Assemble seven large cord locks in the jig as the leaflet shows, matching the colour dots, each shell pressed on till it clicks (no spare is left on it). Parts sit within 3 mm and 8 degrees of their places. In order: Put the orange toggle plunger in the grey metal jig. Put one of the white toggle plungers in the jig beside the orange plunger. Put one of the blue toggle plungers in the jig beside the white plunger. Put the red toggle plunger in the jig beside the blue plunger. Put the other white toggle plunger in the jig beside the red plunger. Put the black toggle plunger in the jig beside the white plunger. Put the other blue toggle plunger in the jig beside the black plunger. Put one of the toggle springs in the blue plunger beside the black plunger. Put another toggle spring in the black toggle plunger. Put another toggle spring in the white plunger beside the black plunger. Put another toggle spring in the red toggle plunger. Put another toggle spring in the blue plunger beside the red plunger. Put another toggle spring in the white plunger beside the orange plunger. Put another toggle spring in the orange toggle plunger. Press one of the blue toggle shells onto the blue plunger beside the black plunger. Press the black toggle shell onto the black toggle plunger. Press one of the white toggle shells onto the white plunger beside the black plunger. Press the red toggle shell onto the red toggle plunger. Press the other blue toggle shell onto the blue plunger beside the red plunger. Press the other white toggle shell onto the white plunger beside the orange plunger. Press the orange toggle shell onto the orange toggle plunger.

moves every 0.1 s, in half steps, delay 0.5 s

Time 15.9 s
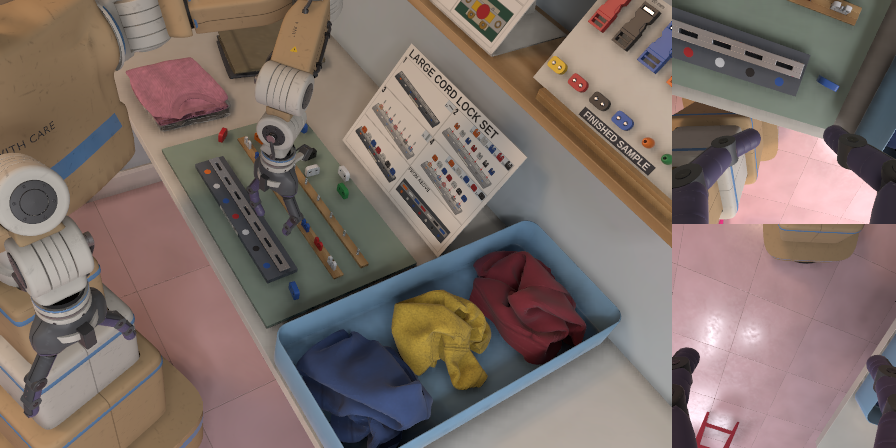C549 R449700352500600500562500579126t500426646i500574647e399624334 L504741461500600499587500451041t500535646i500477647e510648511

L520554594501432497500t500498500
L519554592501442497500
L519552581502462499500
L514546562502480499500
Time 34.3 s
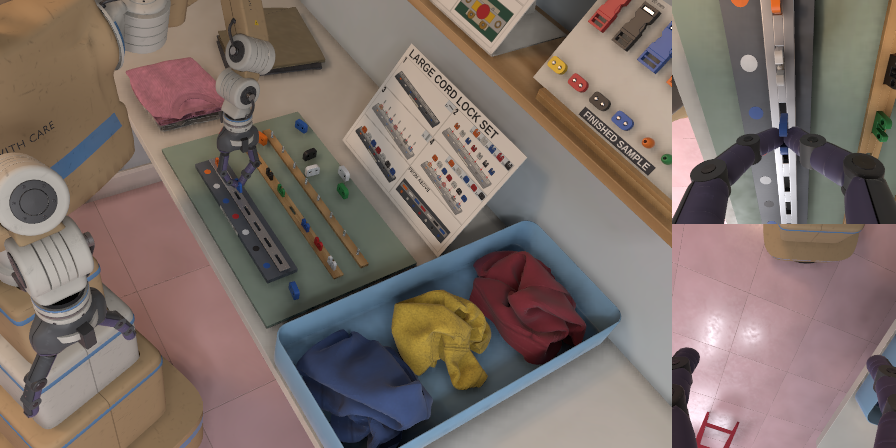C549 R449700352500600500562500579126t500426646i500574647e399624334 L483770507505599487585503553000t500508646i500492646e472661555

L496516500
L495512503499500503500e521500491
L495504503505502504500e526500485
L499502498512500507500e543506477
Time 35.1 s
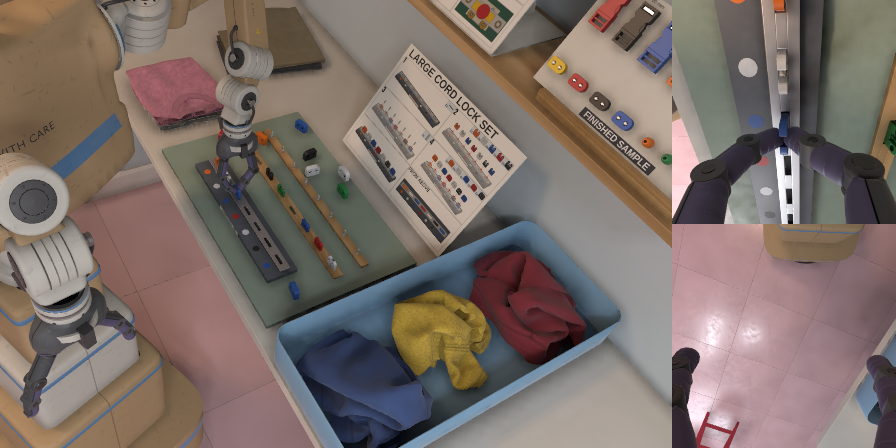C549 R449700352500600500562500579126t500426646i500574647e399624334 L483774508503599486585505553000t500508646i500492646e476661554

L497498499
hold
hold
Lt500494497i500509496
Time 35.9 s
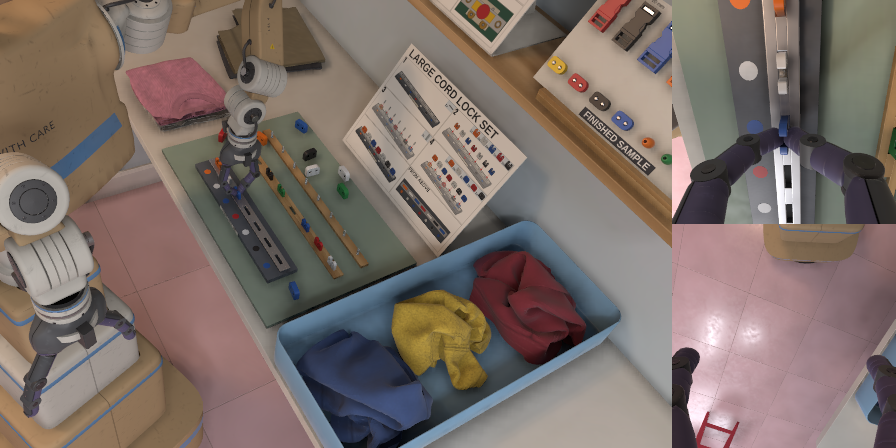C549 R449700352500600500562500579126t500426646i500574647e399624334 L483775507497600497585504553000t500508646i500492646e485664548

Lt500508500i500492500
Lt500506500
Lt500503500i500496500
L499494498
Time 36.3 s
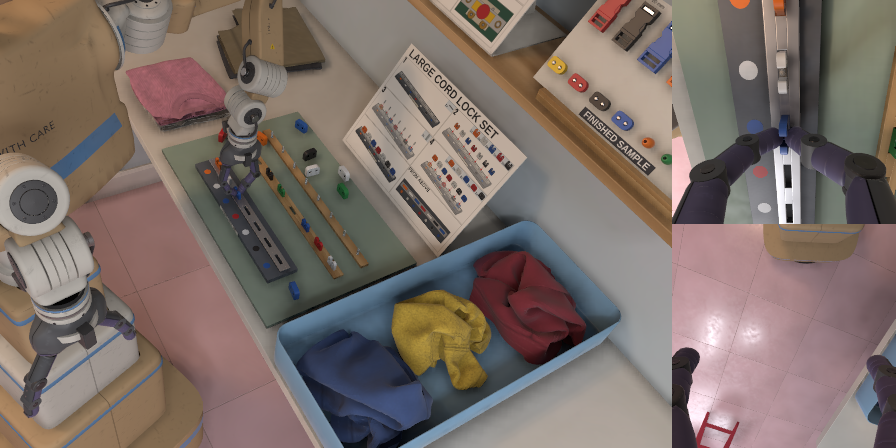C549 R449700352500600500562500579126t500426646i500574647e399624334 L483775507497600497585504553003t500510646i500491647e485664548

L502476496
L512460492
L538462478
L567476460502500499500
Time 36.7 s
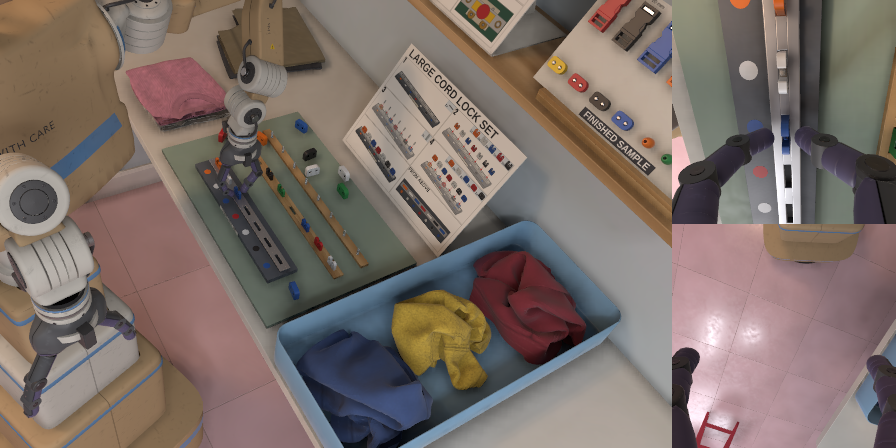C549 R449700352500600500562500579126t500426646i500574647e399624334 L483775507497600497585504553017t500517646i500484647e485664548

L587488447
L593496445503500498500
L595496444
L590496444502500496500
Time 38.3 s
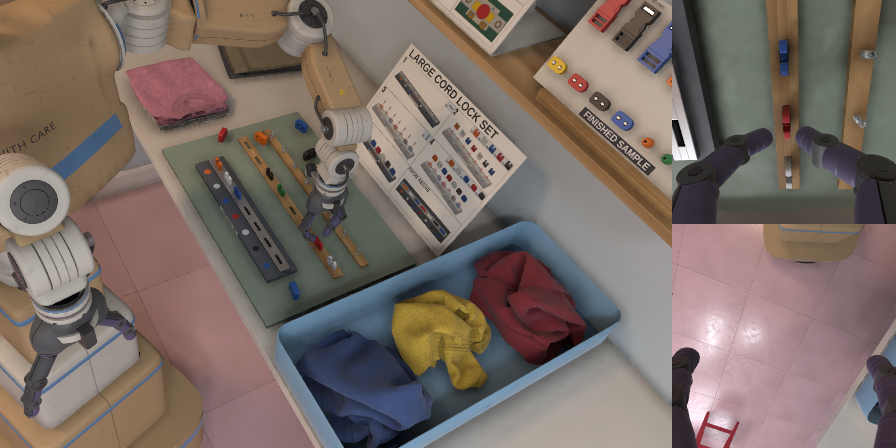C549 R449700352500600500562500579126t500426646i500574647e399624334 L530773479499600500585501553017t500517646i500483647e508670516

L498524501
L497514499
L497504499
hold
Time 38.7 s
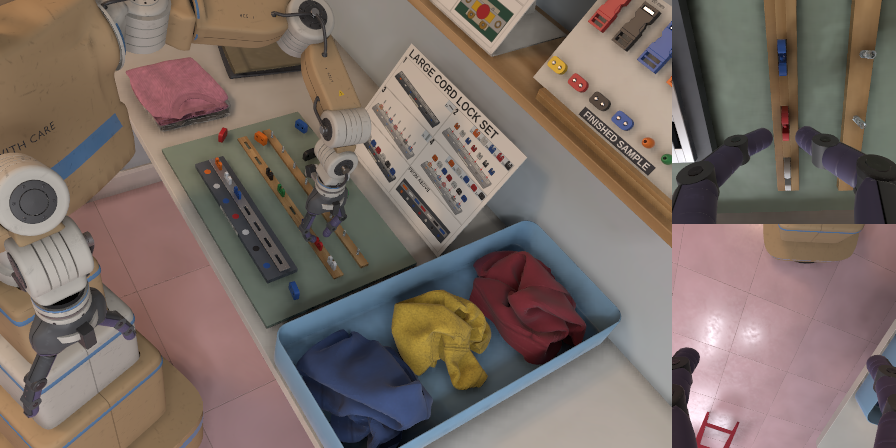C549 R449700352500600500562500579126t500426646i500574647e399624334 L530774479500600500585500553017t500517646i500483647e508671516

hold
Lt500496500i500505500
hold
Lt500496500i500505500
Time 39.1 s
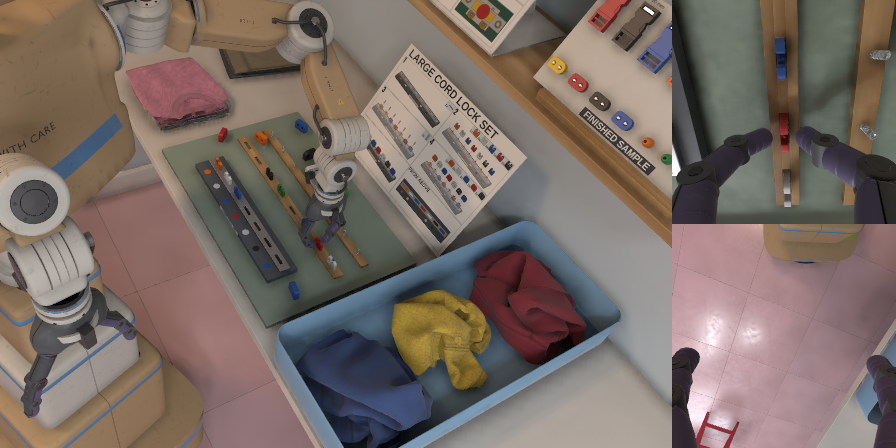C549 R449700352500600500562500579126t500426646i500574647e399624334 L531778479500600500585500553017t500517646i500483647e508673514

Lt500496500i500505500
Lt500496500i500505500
Lt500496500i500505500
Lt500496500i500506500
Lt500499499i500504498
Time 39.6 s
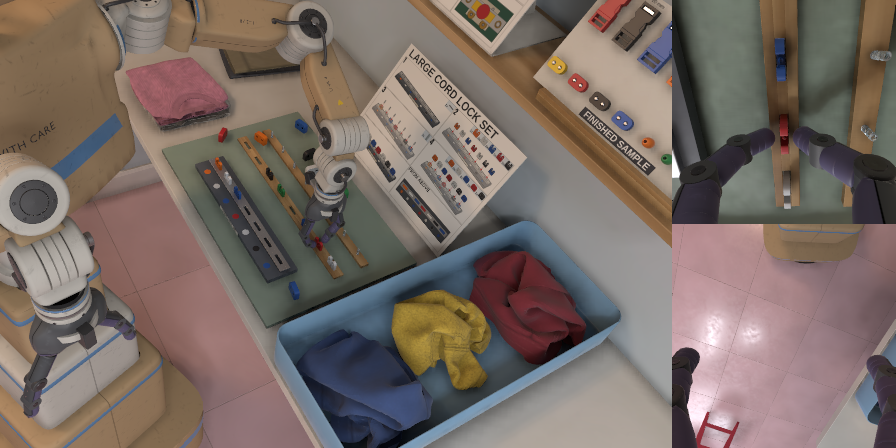C549 R449700352500600500562500579126t500426646i500574647e399624334 L531778479500600500585500553010t500514646i500487647e508673514

Lt500496498i500508496
Lt500492496i500512493
L497494499t500491496i500512494
L496474500t500491496
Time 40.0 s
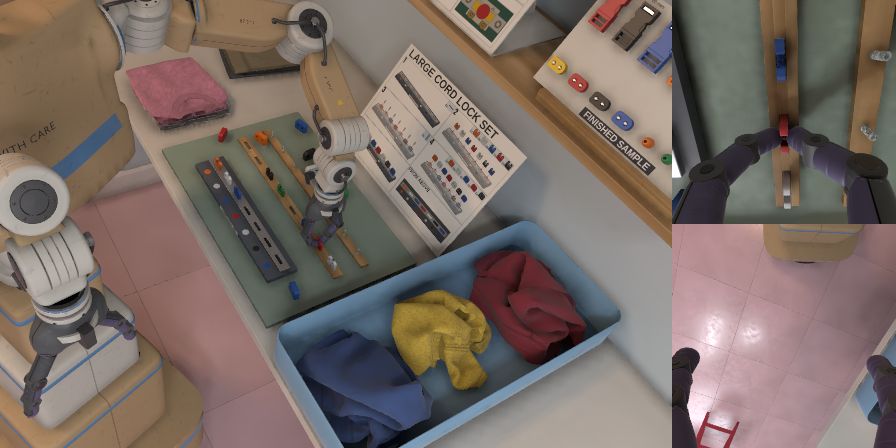C549 R449700352500600500562500579126t500426646i500574647e399624334 L531778479500600500585500553002t500510646i500491648e508673515

L489452502499500498500
L469444511496500498500
L444448524494500499500
L422462534492500498500
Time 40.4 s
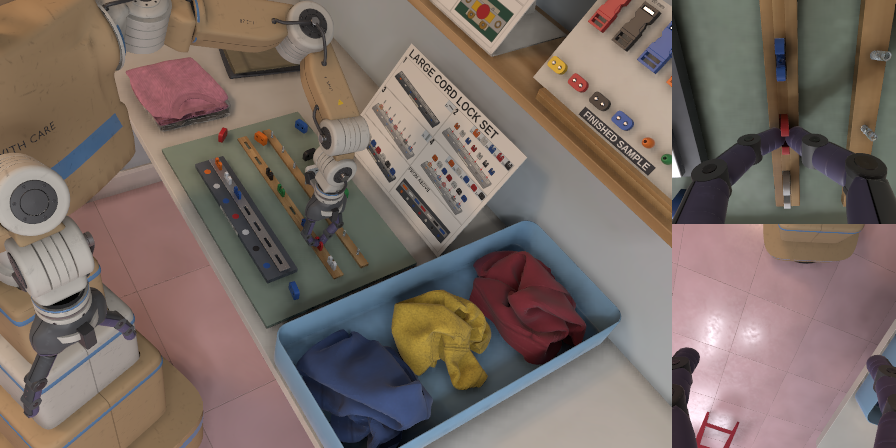C549 R449700352500600500562500579126t500426646i500574647e399624334 L531778479500600500585500553000t500509646i500493646e508673515

L409482537491500497500
L403494538491500497500
L402496539491500497500
L404496540490500499500
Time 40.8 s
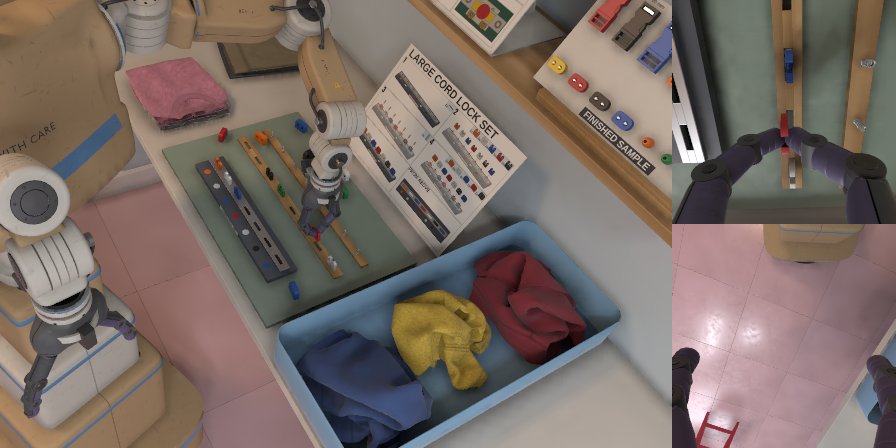C549 R449700352500600500562500579126t500426646i500574647e399624334 L525768482501600497585500553000t500509645i500493646e504668524

L409500539492500498500
L425508531494500499500
L443514522
L469518511
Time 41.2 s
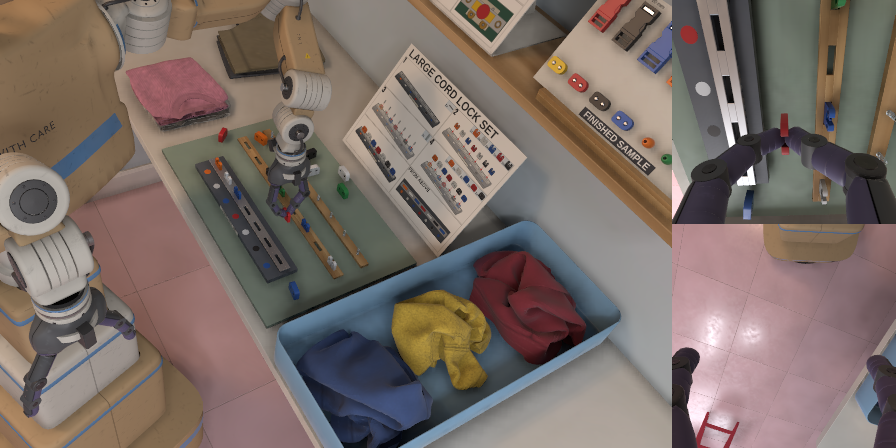C549 R449700352500600500562500579126t500426646i500574647e399624334 L506766490504600491585501553000t500509645i500493646e494665539

L486518504
L497512502
hold
hold
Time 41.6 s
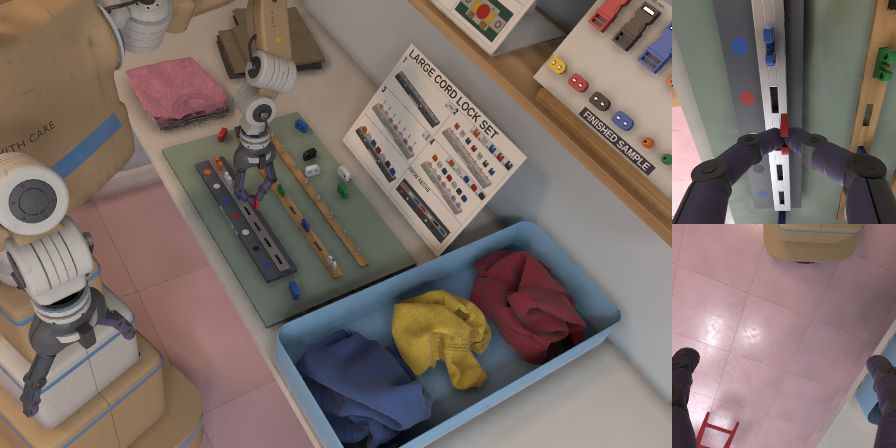C549 R449700352500600500562500579126t500426646i500574647e399624334 L491768496505599487585502553000t500509645i500493646e485662547

hold
L497502495504500500500
L497506495507500500500
L497508495506500498500
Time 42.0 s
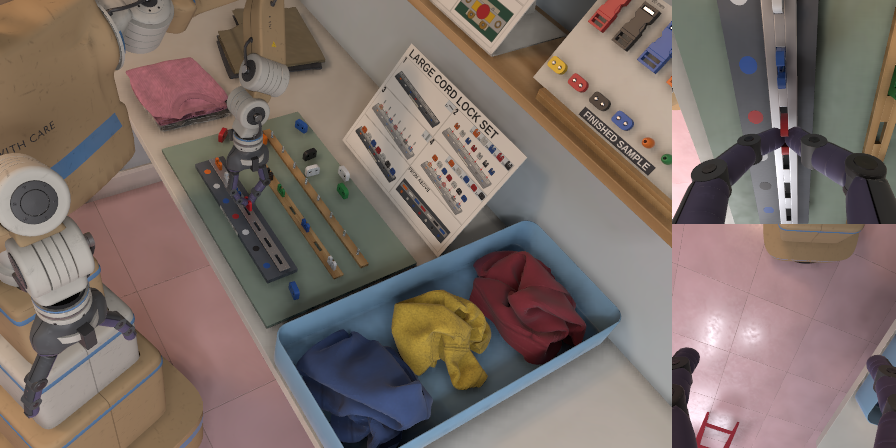C549 R449700352500600500562500579126t500426646i500574647e399624334 L490771497505599487585502553000t500509645i500493646e486663547

L497508499
L497506502503500501500
L497502502505500504500
L498502497513500509500
L500502496519500511500
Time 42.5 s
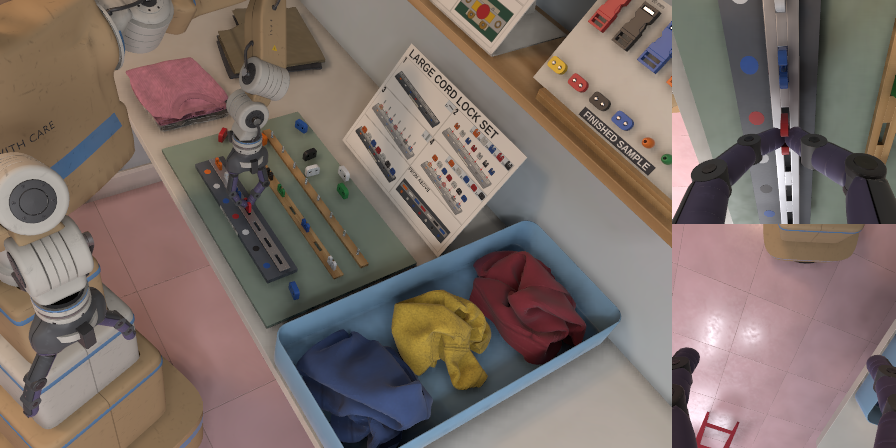C549 R449700352500600500562500579126t500426646i500574647e399624334 L489772496505599490585501553000t500509645i500493646e488665545

L501502494515500509500e539516454
L502502496509500503500
L499500498
hold
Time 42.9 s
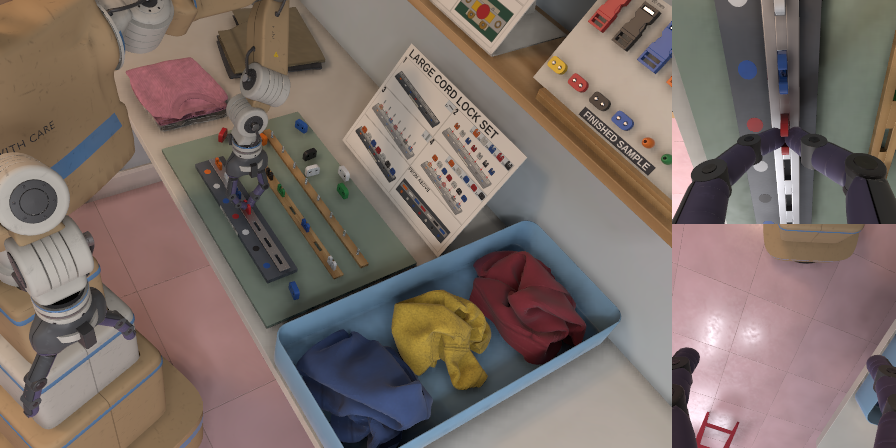C549 R449700353500600500562500579126t500426646i500574647e399624334 L489774497504600493585501553000t500509645i500493646e491667542

hold
hold
hold
hold
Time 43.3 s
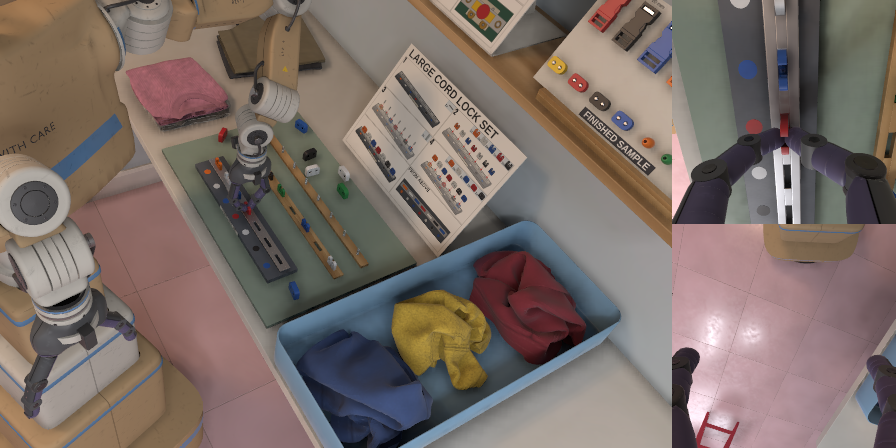C549 R449700352500600500562500579126t500426646i500574647e399624334 L490775496499600502585500553000t500509645i500493646e496669536

Lt500496499i500506498
Lt500499500i500501500
Lt500502500i500498500
Lt500504500i500496500
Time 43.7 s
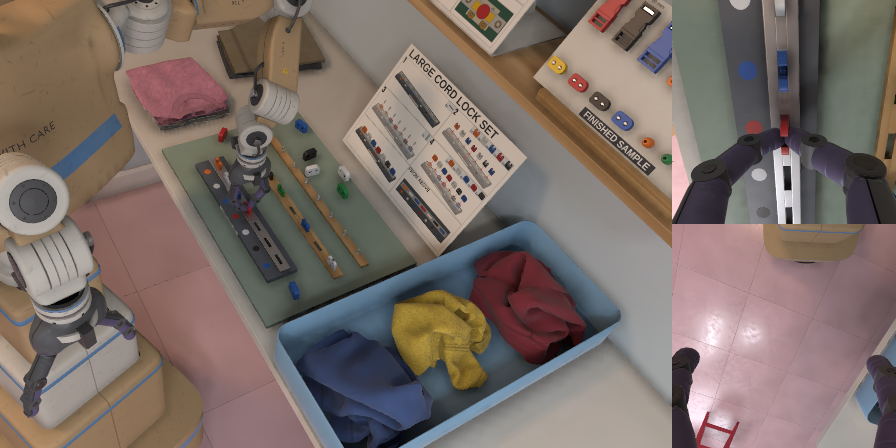C549 R449700352500600500562500579126t500426646i500574647e399624334 L490775496499600503585500553000t500509645i500493646e497669535

Lt500508500i500492500
Lt500508500i500491500
Lt500503500i500494500
hold
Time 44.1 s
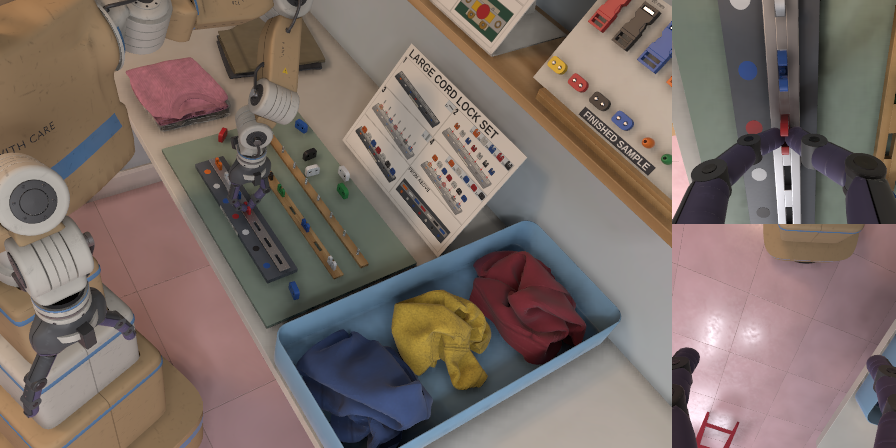C549 R449700352500600500562500579126t500426646i500574647e399624334 L490775496499600503585500553001t500510646i500492647e497669535

L499486498t500499500
L504464495
L525456484
L555468467500500500500
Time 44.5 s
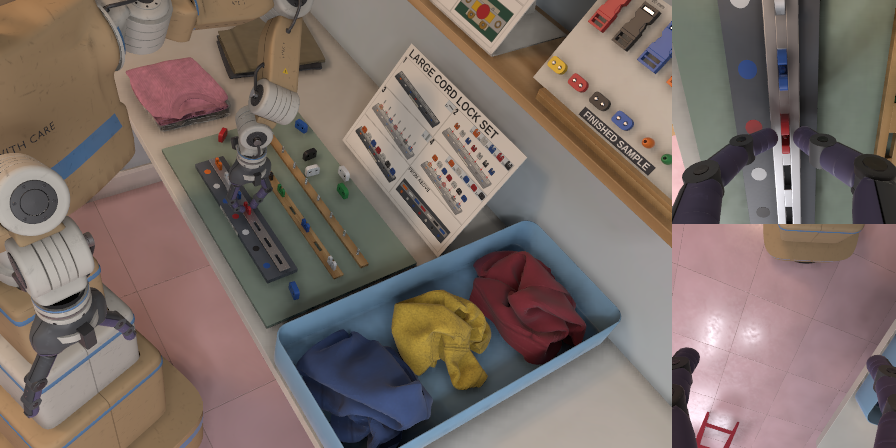C549 R449700352500600500562500579126t500426646i500574647e399624334 L490775496499600503585500553017t500518646i500485647e497669535

L580484451
L592492443500500500500
L595494441499500498500
L597496440498500497500
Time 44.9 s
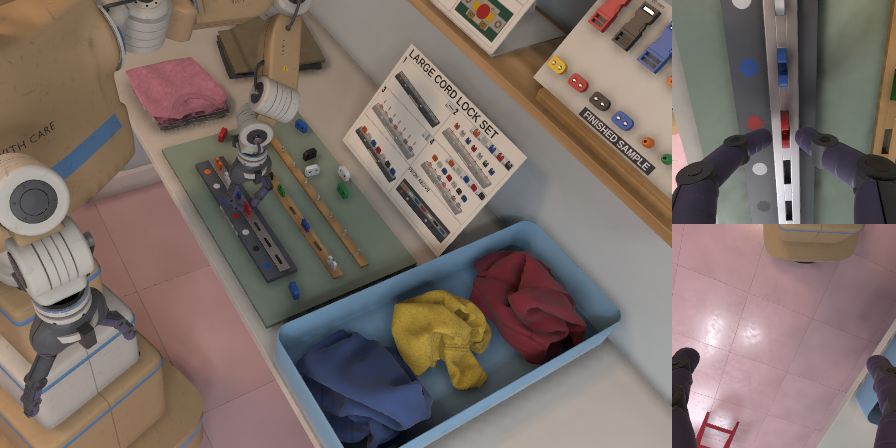C549 R449700352500600500562500579126t500426646i500574647e399624334 L491771495499600502585500553017t500517646i500483647e496667536

L596496443498500497500e534502431
L595498444e533500422
L587502447498500497500e529502422
L573510455
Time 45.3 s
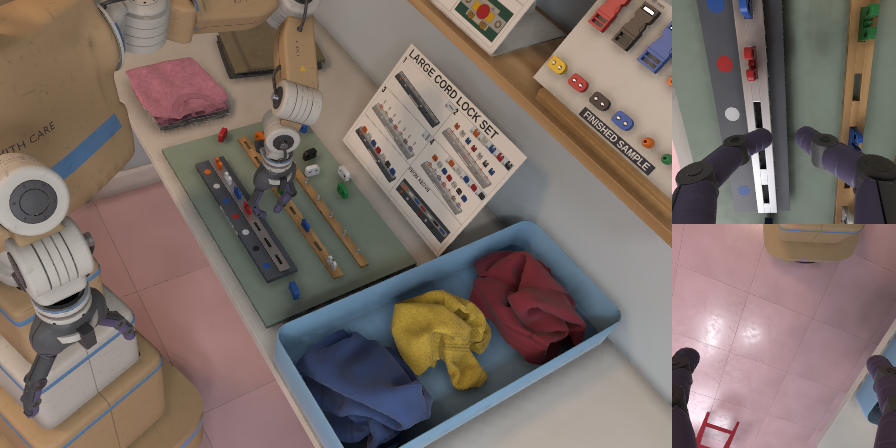C549 R449700352500600500562500579126t500426646i500574647e399624334 L508768485498600502585501553017t500517646i500483647e503668526

L552514469
L527518483
L508516495
hold
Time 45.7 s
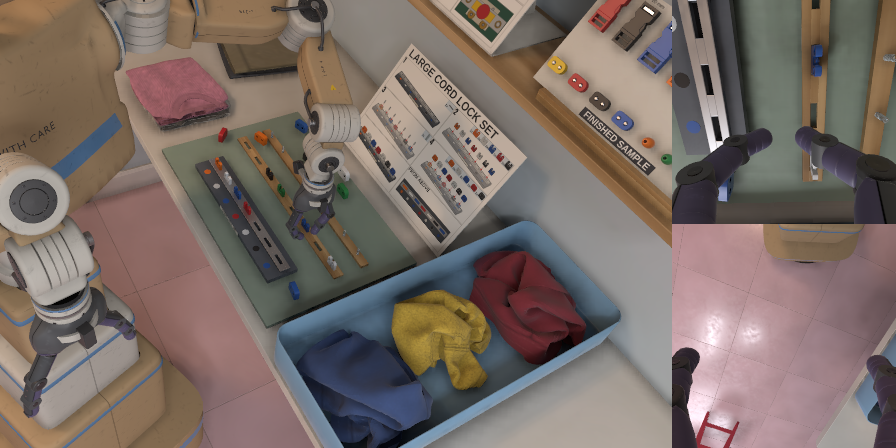C549 R449700352500600500562500579126t500426646i500574647e399624334 L528768473499600500585501553017t500517646i500483647e510668511

hold
L497496499
hold
L497504499
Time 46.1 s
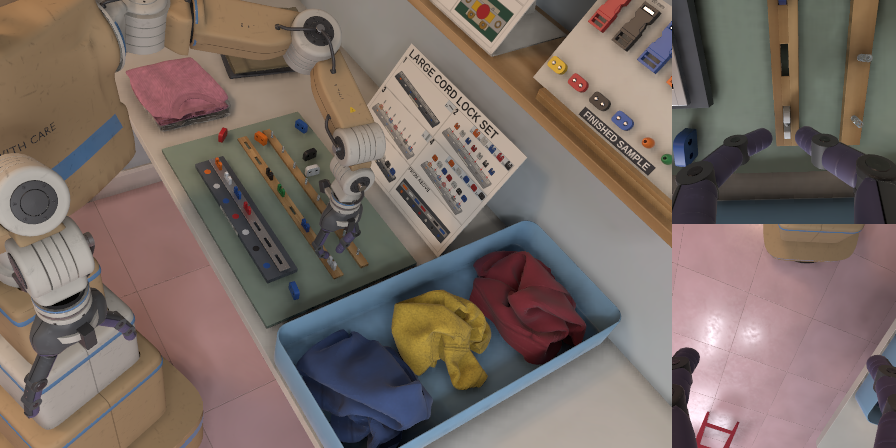C549 R449700352500600500562500579126t500426646i500574647e399624334 L538772467499600500585501553017t500517646i500483647e512671502

L497518499
L496524500
L496520500
L497510499
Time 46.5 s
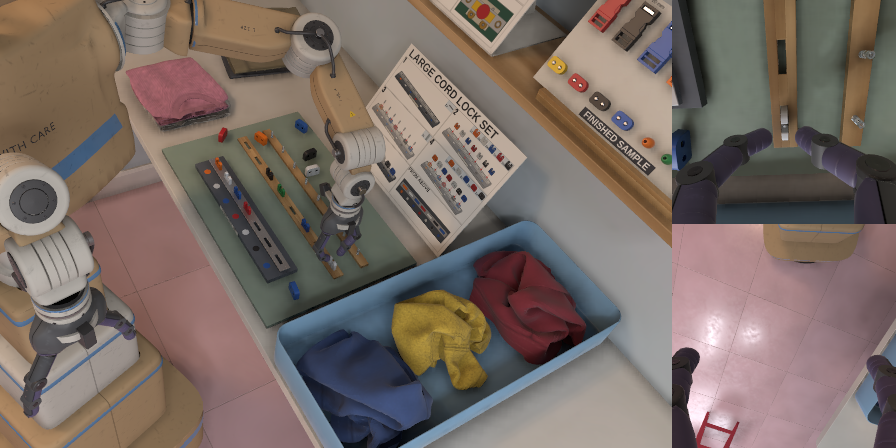C549 R449700352500600500562500579126t500426646i500574647e399624334 L538773467500600500585500553017t500517646i500483647e512671502

L497502499
hold
Lt500496500i500505500
hold
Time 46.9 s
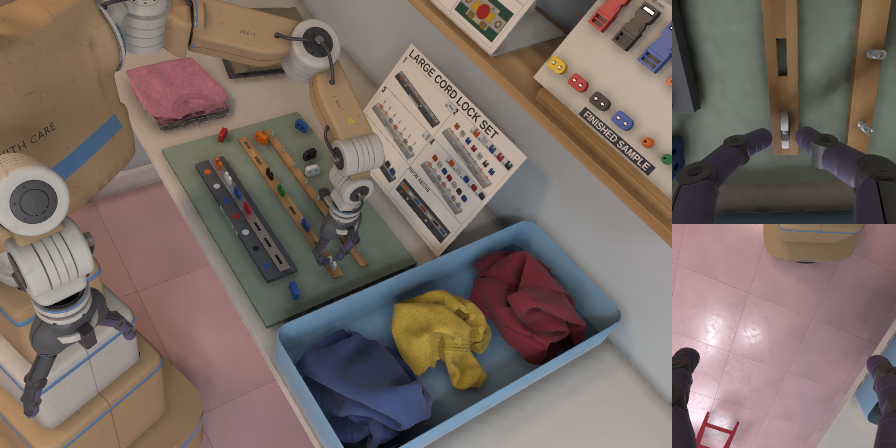C549 R449700352500600500562500579126t500426646i500574647e399624334 L538778467500600500585500553017t500517646i500483647e511674501

Lt500496500i500505500
Lt500496500i500505500
Lt500496500i500505500
Lt500496500i500505500
Lt500496500i500505500
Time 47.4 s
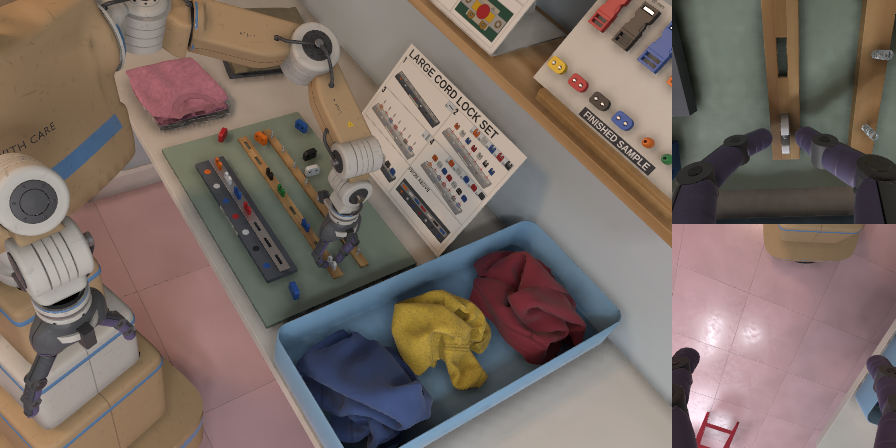C549 R449700352500600500562500579126t500426646i500574647e399624334 L538778467500600500585500553013t500515646i500485647e511674500

Lt500499499i500503498
Lt500496498i500508496
hold
L496494500t500494498
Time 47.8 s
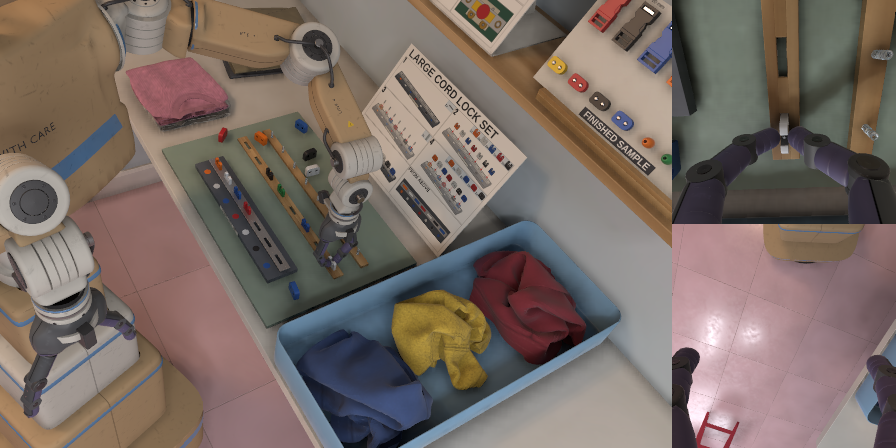C549 R449700352500600500562500579126t500426646i500574647e399624334 L538778467500600500585500553003t500510646i500491647e511674500

L496474500
L491452504499500498500i500508497
L468442513496500498500
L442446525494500499500
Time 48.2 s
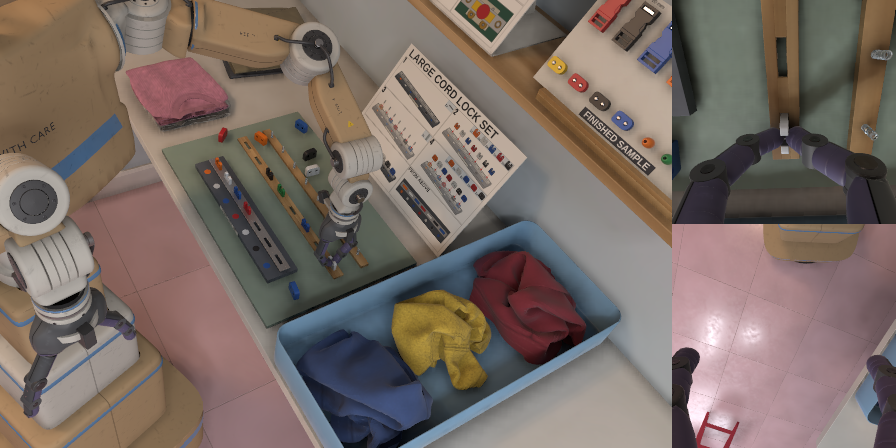C549 R449700352500600500562500579126t500426646i500574647e399624334 L538778467500600500585500553001t500510646i500492646e511674500

L419464537492500498500t500494497i500510496
L407482541492500498500t500493497i500511495
L400494545491500497500t500492496i500512494
L404498543489500498500i500513494
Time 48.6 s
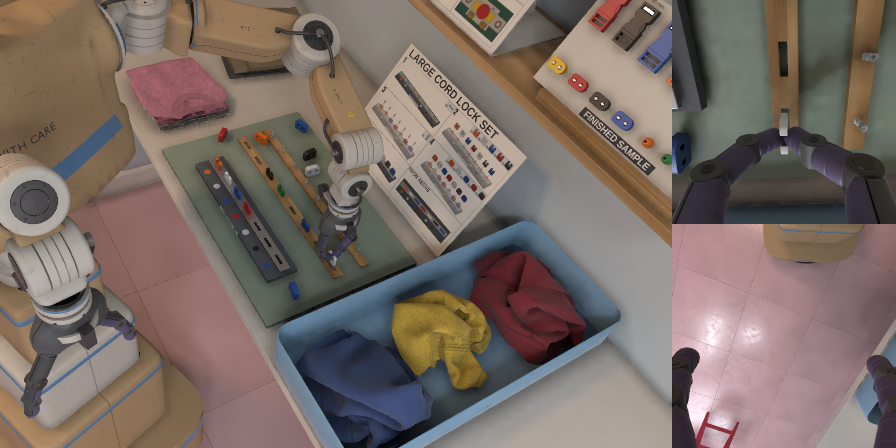C549 R449700352500600500562500579126t500426646i500574647e399624334 L536771468501600499585500553000t500509646i500492646e511670507

L404498543490500499500
L407500541493502500500
L422506534494502499500t500495498i500509497
L440514524t500494498i500510496
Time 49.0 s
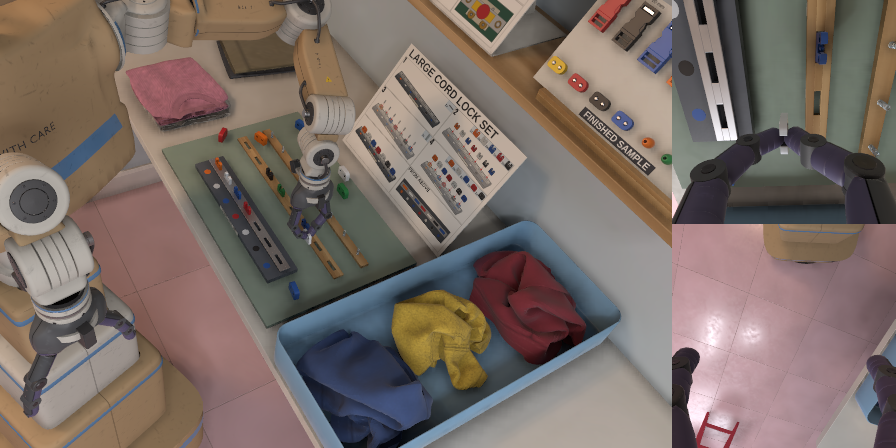C549 R449700353500600500562500579126t500426646i500574647e399624334 L518766476504600493585500553000t500508646i500492646e504667525

L468520513t500497499i500506498
L489520505
Li500505498
L497502499
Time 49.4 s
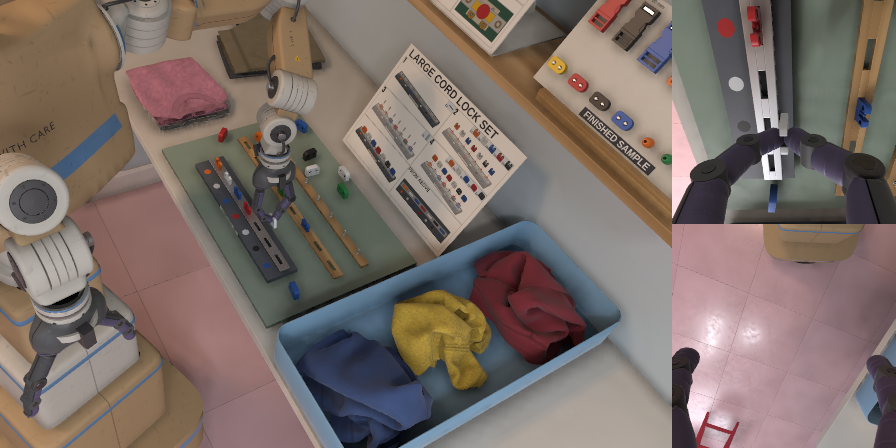C549 R449700352500600500562500579126t500426646i500574647e399624334 L500767484505599487585502553000t500508645i500492646e494666538

hold
hold
L497504499497500499500
L496512498
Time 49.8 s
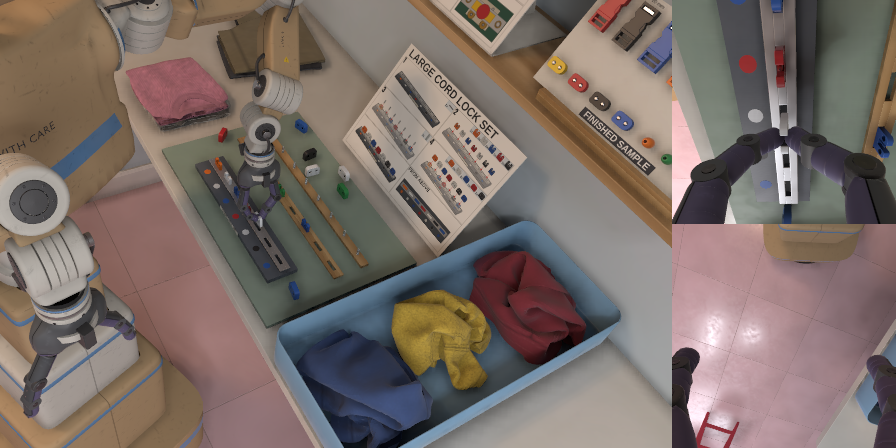C549 R449700352500600500562500579126t500426646i500574647e399624334 L496771486505599487585503553000t500509646i500492647e494667539

L496512500499500503500
L496504500505500504500
L497502499512500507500
L501502494516500511500e538508452
L501502494515500509500
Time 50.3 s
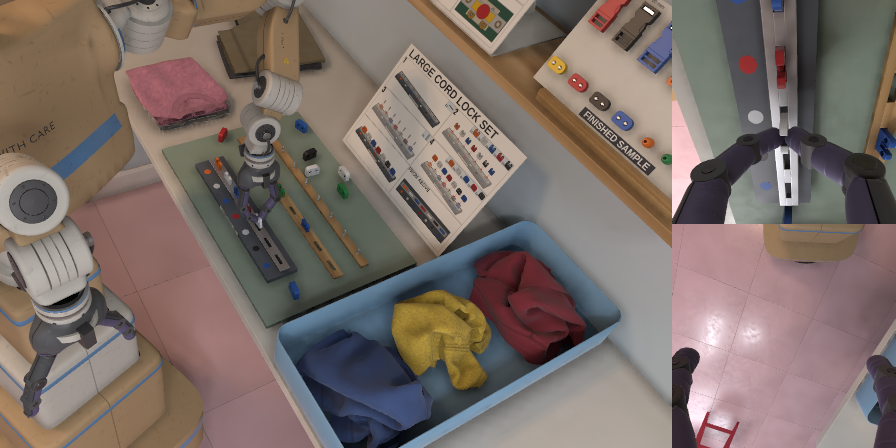C549 R449700352500600500562500579126t500426646i500574647e399624334 L496772486505599486585503553000t500509646i500492647e494668539

L502500496
L499500498504500502500
hold
L497498499
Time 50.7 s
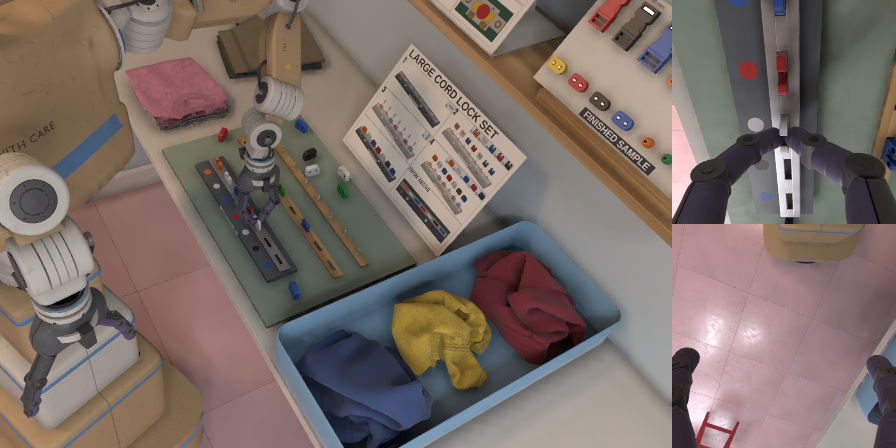C549 R449700352500600500562500579126t500426646i500574647e399624334 L496774486501600491585504553000t500509646i500492647e498669534

hold
hold
hold
Lt500498499i500503499
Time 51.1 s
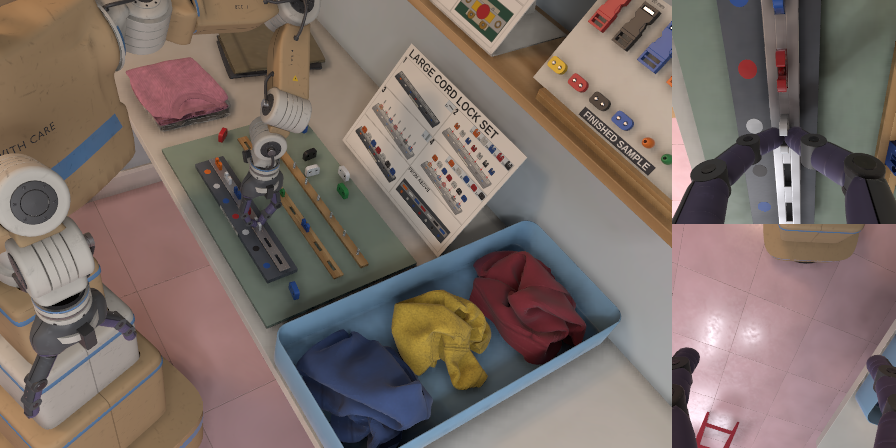C549 R449700352500600500562500579126t500426646i500574647e399624334 L496775486497600497585504553000t500509646i500492647e500670530

Lt500500501i500501500
Lt500502500i500498500
Lt500504500i500496500
Lt500508499i500491499
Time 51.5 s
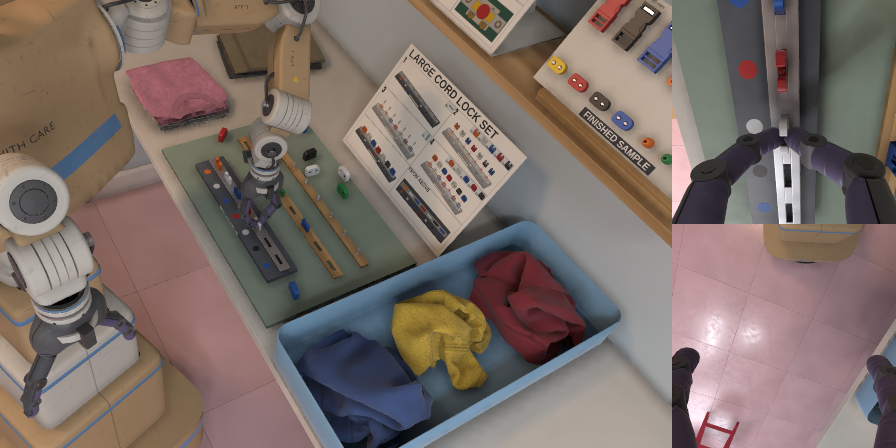C549 R449700352500600500562500579126t500426646i500574647e399624334 L496775486497600497585504553000t500509646i500492647e501670530

Li500492500
Lt500504500i500495500
hold
L497486502
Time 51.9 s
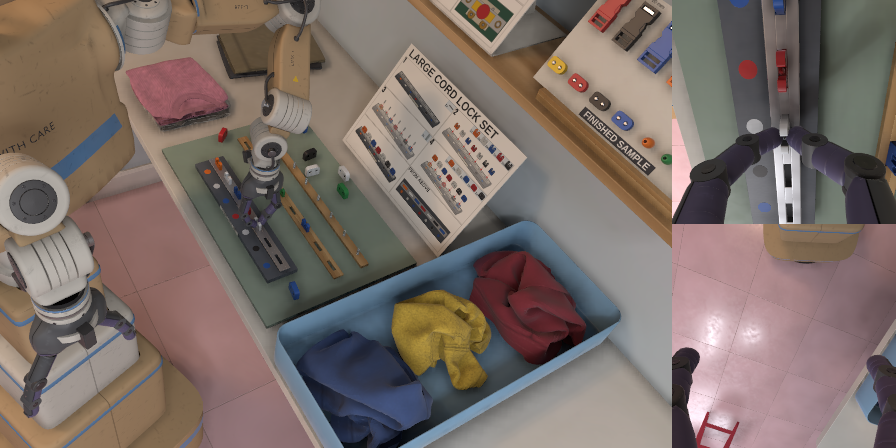C549 R449700352500600500562500579126t500426646i500574647e399624334 L496775486497600497585504553004t500511646i500490647e501670530

L497466507t500499500
L499458529
L502468563502500499500
L504482592503500498500
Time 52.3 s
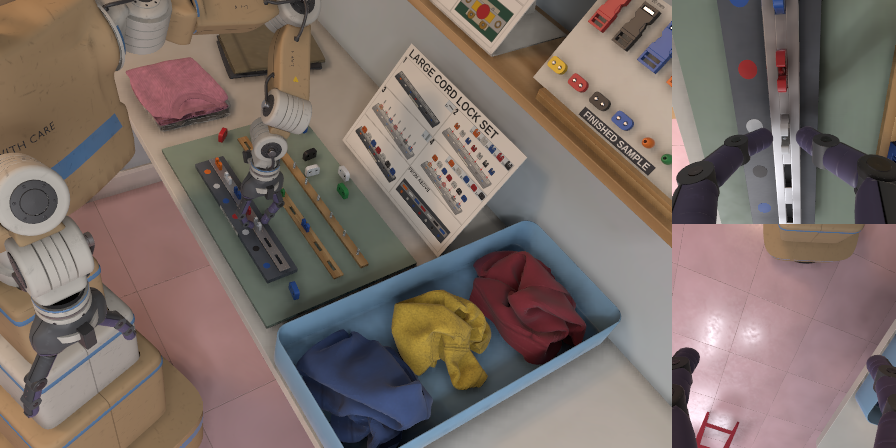C549 R449700352500600500562500579126t500426646i500574647e399624334 L496775486497600497585504553018t500518646i500484647e501670530

L504492607
L504498609503500498500
L505500608
L505504597502500496500
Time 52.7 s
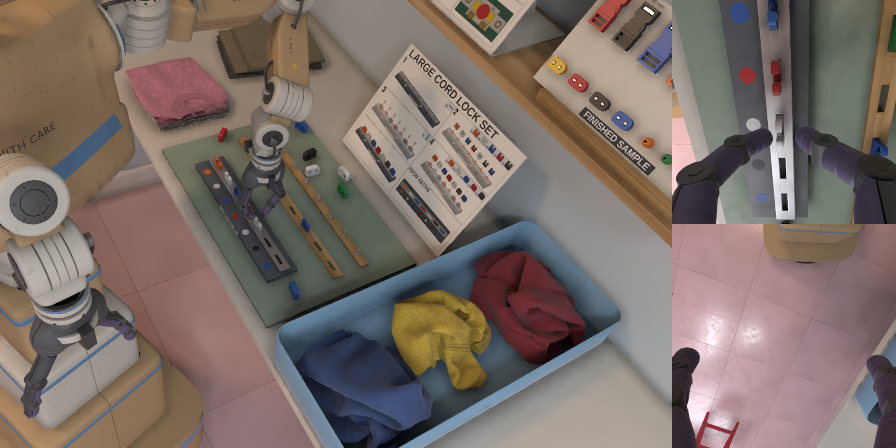C549 R449700352500600500562500579126t500426646i500574647e399624334 L497769492498600497585504553017t500517646i500483647e495666538

L504510583
L502516558
L499518532
L499514513
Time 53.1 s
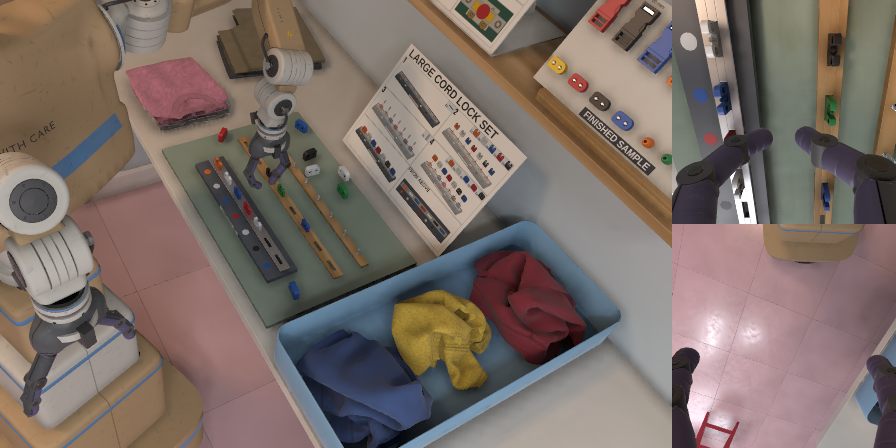C549 R449700353500600500562500579126t500426646i500574647e399624334 L499768515499600499585502553017t500517646i500483647e480661551

hold
hold
hold
L497512499
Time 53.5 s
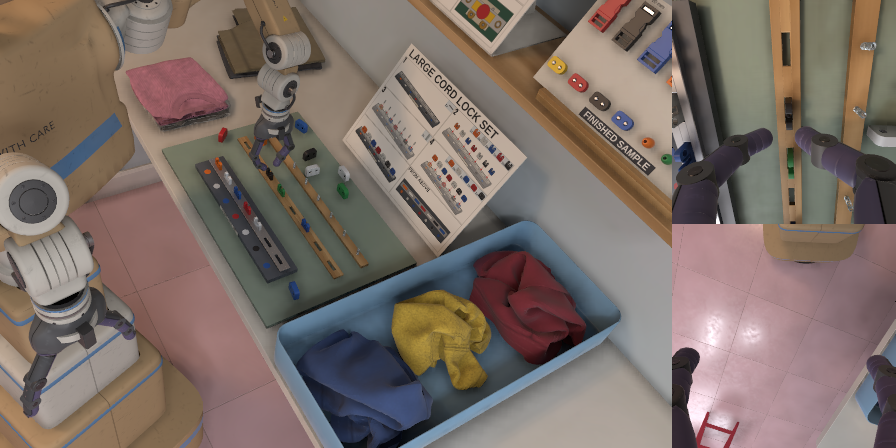C549 R449700352500600500562500579126t500426646i500574647e399624334 L500772528500600499585501553017t500517646i500483647e476659554

L497524499
L497522499
L497514499
L497506499
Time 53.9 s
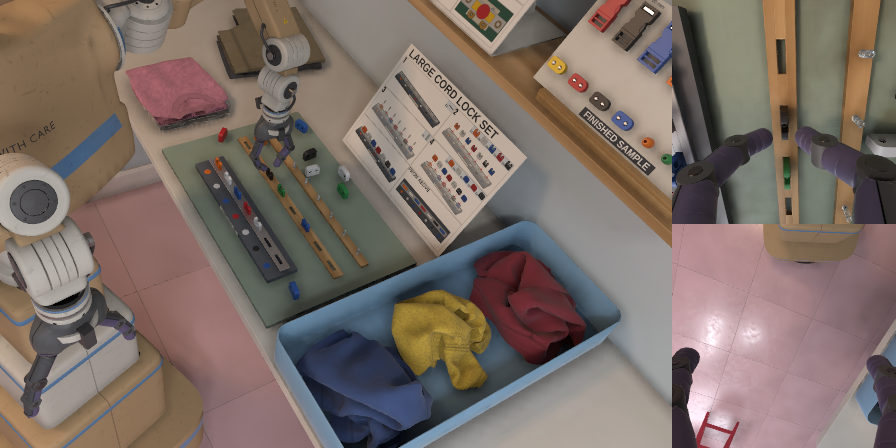C549 R449700352500600500562500579126t500426646i500574647e399624334 L500773528500600499585500553017t500517646i500483647e476659553

hold
hold
Lt500495500i500505500
hold
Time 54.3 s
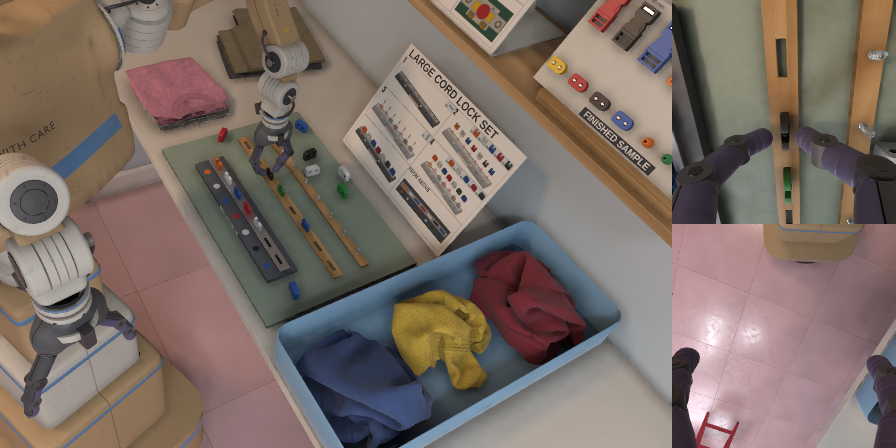C549 R449700352500600500562500579126t500426646i500574647e399624334 L500778528500600499585500553017t500517646i500483647e479661551

Lt500495500i500505500
Lt500495500i500505500
Lt500496500i500505500
Lt500495500i500505500
L497492499t500499500i500502499
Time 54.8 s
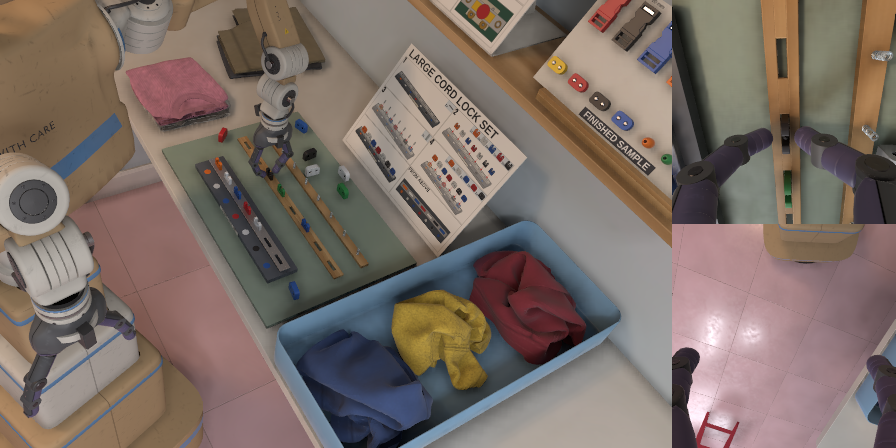C549 R449700352500600500562500579126t500426646i500574647e399624334 L500778528500600499585500553012t500514646i500485647e480661551

L498472497t500496498i500507497
L498450489t500493496i500512494
L500442460497500499500t500492496i500513494
L501448428494500499500
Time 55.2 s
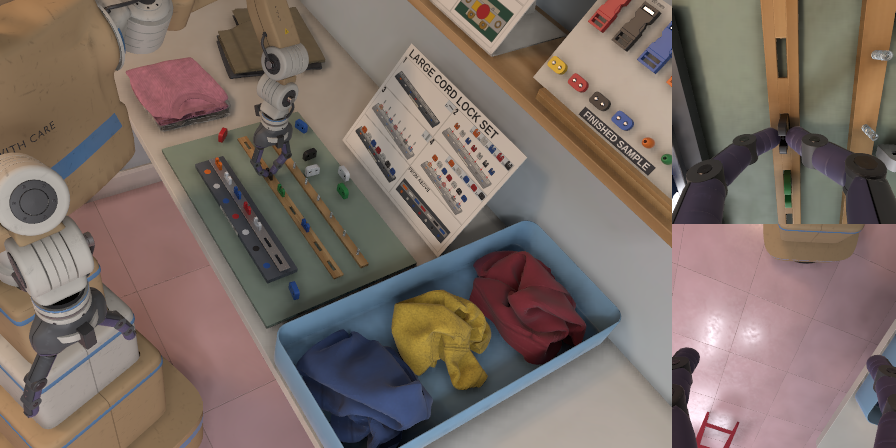C549 R449700352500600500562500579126t500426646i500574647e399624334 L500778528500600499585500553002t500509646i500490647e480661551

L504468402493500497500t500492496
L506486391492500495500
L506494387491500497500
L504496388489500498500
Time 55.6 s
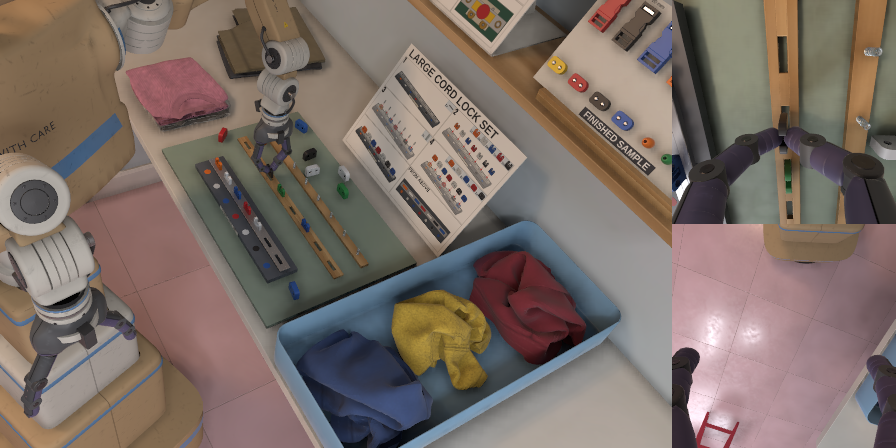C549 R449700352500600500562500579126t500426646i500574647e399624334 L500772527500600499585500553000t500508646i500492646e476659554

L504496388489500498500
L505498392492500498500
L503504408493500497500e558518432
L503512427e547518436
